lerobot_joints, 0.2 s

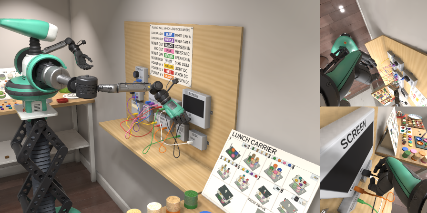R joints 73 74 -76 68 54 -57 106, 557 -641 220, 52 12 -85, 2 -99 -12, 7, tips 18 31 107, 18 63 108, 7 43 74, -10 40 66, -21 39 59. L joints -21 83 44 120 117 -75 134, 406 253 408, 35 -91 -21, -10 -25 96, 20, tips 15 -29 124, 21 -64 125, 4 -65 125, -12 -65 122, -28 -67 109. Torso joints 390. Base. Camera -337 -1877 737, 50 82 -28, 85 -52 1
{"right_j1.pos": 73.2, "right_j2.pos": 73.8, "right_j3.pos": -76.1, "right_j4.pos": 67.9, "right_j5.pos": 54.1, "right_j6.pos": -57.4, "right_j7.pos": 105.9, "right_grip.pos": 7, "right_thumb_x.pos": 17.8, "right_thumb_y.pos": 31.0, "right_thumb_z.pos": 106.6, "right_index_x.pos": 18.1, "right_index_y.pos": 63.0, "right_index_z.pos": 107.8, "right_middle_x.pos": 6.6, "right_middle_y.pos": 43.1, "right_middle_z.pos": 73.9, "right_ring_x.pos": -9.8, "right_ring_y.pos": 40.0, "right_ring_z.pos": 65.7, "right_little_x.pos": -21.4, "right_little_y.pos": 39.2, "right_little_z.pos": 59.4, "left_j1.pos": -21.5, "left_j2.pos": 83.4, "left_j3.pos": 43.5, "left_j4.pos": 120.0, "left_j5.pos": 116.9, "left_j6.pos": -75.0, "left_j7.pos": 133.8, "left_grip.pos": 21, "left_thumb_x.pos": 14.5, "left_thumb_y.pos": -29.2, "left_thumb_z.pos": 124.0, "left_index_x.pos": 21.0, "left_index_y.pos": -63.9, "left_index_z.pos": 124.9, "left_middle_x.pos": 4.1, "left_middle_y.pos": -64.6, "left_middle_z.pos": 125.1, "left_ring_x.pos": -12.5, "left_ring_y.pos": -64.6, "left_ring_z.pos": 121.7, "left_little_x.pos": -27.7, "left_little_y.pos": -67.4, "left_little_z.pos": 109.2, "t1.pos": 390.4, "forward.pos": 0.0, "left.pos": 0.0, "turn_left.pos": 0.0}

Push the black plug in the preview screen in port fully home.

{"right_j1.pos": 73.2, "right_j2.pos": 73.9, "right_j3.pos": -76.1, "right_j4.pos": 67.9, "right_j5.pos": 54.1, "right_j6.pos": -57.4, "right_j7.pos": 105.9, "right_grip.pos": 0, "right_thumb_x.pos": 17.8, "right_thumb_y.pos": 36.0, "right_thumb_z.pos": 106.6, "right_index_x.pos": 18.1, "right_index_y.pos": 58.0, "right_index_z.pos": 107.8, "right_middle_x.pos": 6.6, "right_middle_y.pos": 43.2, "right_middle_z.pos": 74.0, "right_ring_x.pos": -9.9, "right_ring_y.pos": 40.8, "right_ring_z.pos": 65.2, "right_little_x.pos": -21.3, "right_little_y.pos": 39.2, "right_little_z.pos": 59.5, "left_j1.pos": -21.5, "left_j2.pos": 83.4, "left_j3.pos": 43.5, "left_j4.pos": 120.0, "left_j5.pos": 116.9, "left_j6.pos": -75.0, "left_j7.pos": 133.8, "left_grip.pos": 21, "left_thumb_x.pos": 14.6, "left_thumb_y.pos": -29.0, "left_thumb_z.pos": 124.0, "left_index_x.pos": 21.0, "left_index_y.pos": -64.0, "left_index_z.pos": 124.9, "left_middle_x.pos": 4.1, "left_middle_y.pos": -64.6, "left_middle_z.pos": 125.1, "left_ring_x.pos": -12.5, "left_ring_y.pos": -64.6, "left_ring_z.pos": 121.7, "left_little_x.pos": -27.6, "left_little_y.pos": -67.2, "left_little_z.pos": 109.2, "t1.pos": 390.4, "forward.pos": -0.1, "left.pos": 0.1, "turn_left.pos": 0.0}
